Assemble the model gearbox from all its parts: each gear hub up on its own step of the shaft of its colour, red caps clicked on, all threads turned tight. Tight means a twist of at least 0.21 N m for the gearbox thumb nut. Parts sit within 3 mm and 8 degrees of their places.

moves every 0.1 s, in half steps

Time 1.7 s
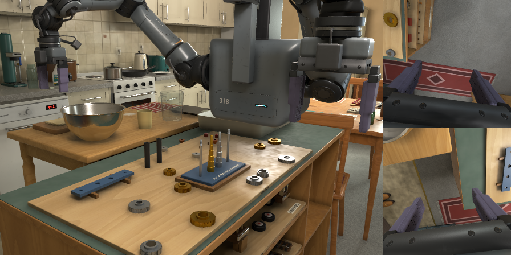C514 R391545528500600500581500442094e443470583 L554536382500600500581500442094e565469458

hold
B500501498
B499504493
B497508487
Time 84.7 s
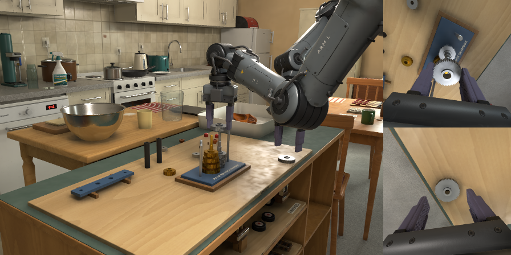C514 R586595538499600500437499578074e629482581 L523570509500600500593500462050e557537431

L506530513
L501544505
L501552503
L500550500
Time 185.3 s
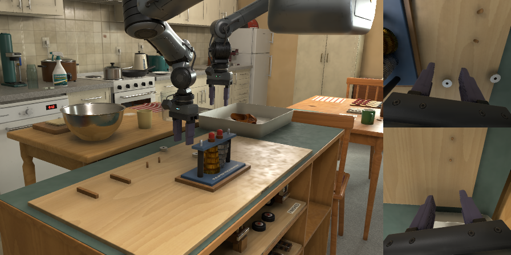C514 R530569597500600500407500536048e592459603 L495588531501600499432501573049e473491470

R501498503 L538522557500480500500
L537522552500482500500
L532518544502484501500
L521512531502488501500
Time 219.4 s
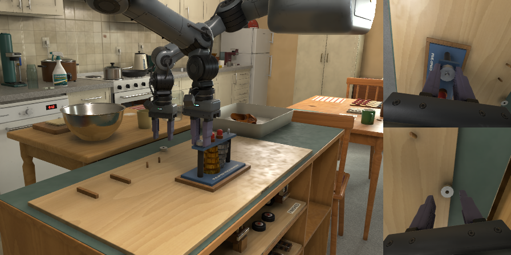C514 R476595563500600500406500535048e537483566 L508577489500600500418500558027e456476449

L500500500500602500500e503476515
L500500500500602500500
L500500500500602500500
L500500500500602500500
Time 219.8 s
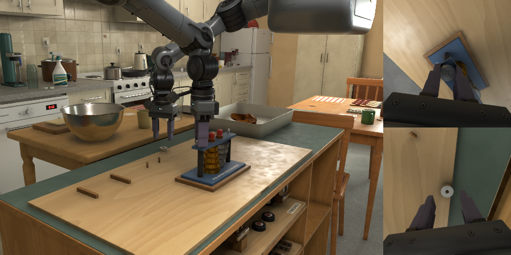C514 R476595563500600500406500535048e537483566 L508577489500600500492500600027e456472452

L499500502500602500500e505472519
L501500503500602500500
L501500503500602500500
L501500503500600500500
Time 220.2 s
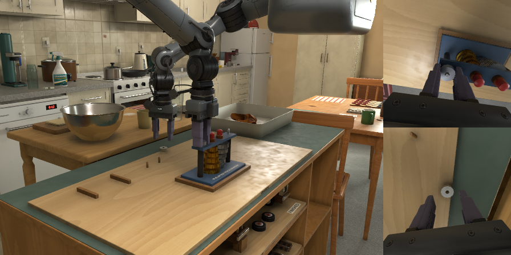C514 R476595563500600500406500535048e537483566 L508577489500600500565500576027e457466455

L501500503500600500500e508472521
L501500503500602500500
L501500503500602500500e507488508
L501500503500602500500e499500502
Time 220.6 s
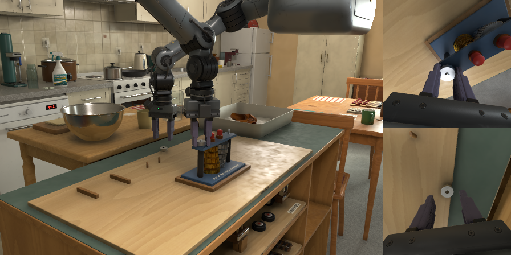C514 R476595563500600500406500535048e537483566 L508577489500600500600500509027e459462458

L501500503500602500500
L501500503500602500500e499500502
L502500504500602500500
L502500504500600500500e498506499
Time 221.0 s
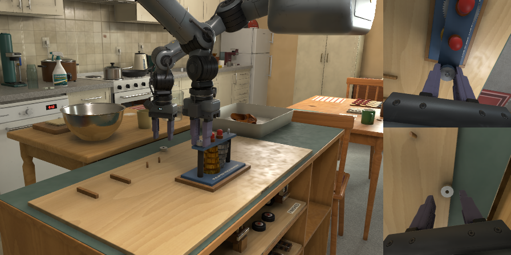C514 R476595563500600500406500535048e537483566 L508578489500600500577500436027e459461459

Re498500499 L503500502500600500500e498508496
L503500502501596498500
L503500502501560498500
L503500502500522500500
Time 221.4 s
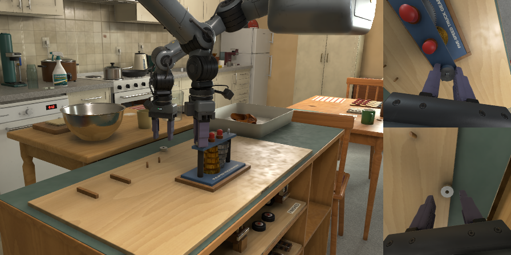C514 R476595563500600500406500535048e537483566 L508578489500600500526500403028e459461459

L502500501
hold
R500502500 L502500501501502498513
R500508500
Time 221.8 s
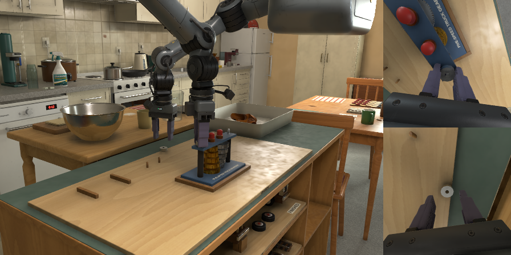C514 R476595563500600500406500535048e537483566 L508578489500600500524500403027e459461459

R502516501 L502500501500502500500
R502528501
R500536500
R499538497
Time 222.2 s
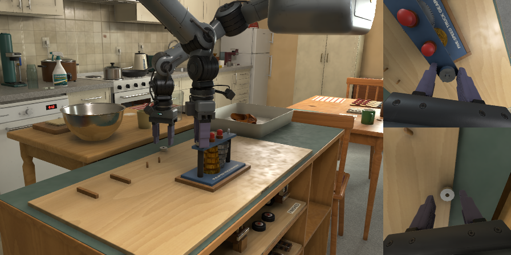C514 R476601563500600500406500535048e536488563 L509578489500600500523500403040e459461460

R500532500
R500522500
R500512500
hold
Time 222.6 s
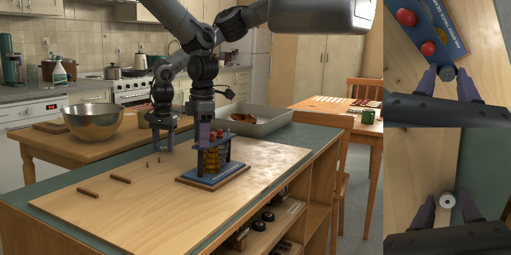C514 R476606563500600500406500535048e536492559 L508578489500600500523500403040e459461460

hold
R499500502500500500468
hold
hold
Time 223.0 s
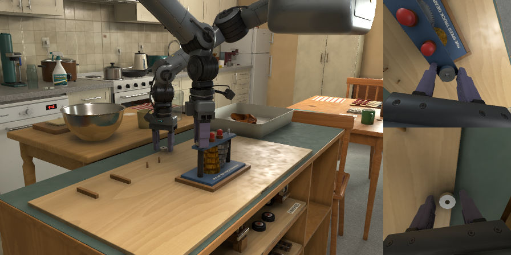C514 R476606563500600500406500535048e536492559 L508578489500600500523500403040e459461459

hold
hold
hold
hold
